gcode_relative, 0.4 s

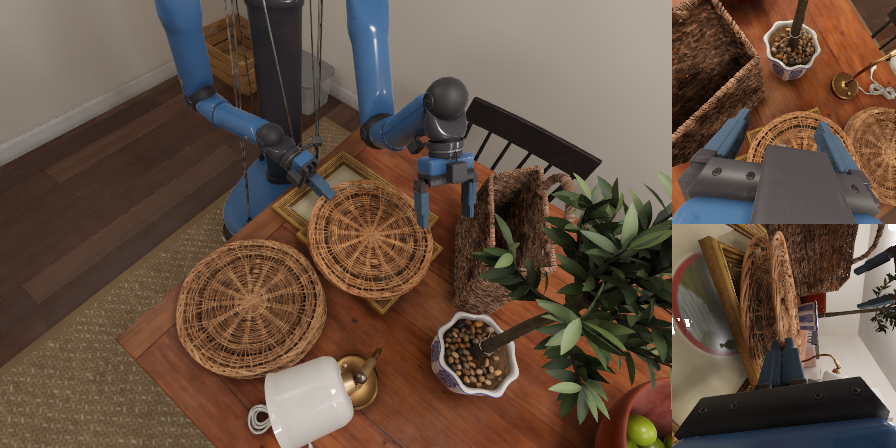R 448 114 92, 72 65 -26, 19 17 97, 6. L 635 321 256, 60 11 -79, 19 -98 0, 94. Camera 986 5 812, -52 14 -84, 12 99 9

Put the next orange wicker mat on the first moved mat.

T1 G91 G1 X0.0 Y0.0 Z0.0 A0.0 B0.0 C0.0 S39.7
